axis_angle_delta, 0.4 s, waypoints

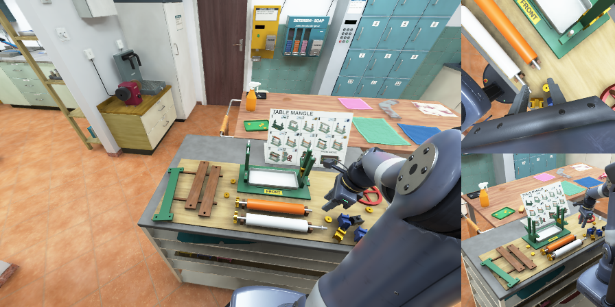R 419 -125 125, 10 18 -98, 92 -38 2, 40. Base. Camera 24 164 662, 75 10 -66, 14 -99 0

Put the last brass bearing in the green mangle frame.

position: -4.7 -2.7 -2.0; rotation: 0.18 0.19 0.97 39.7
base: 0.0 0.0 0.0
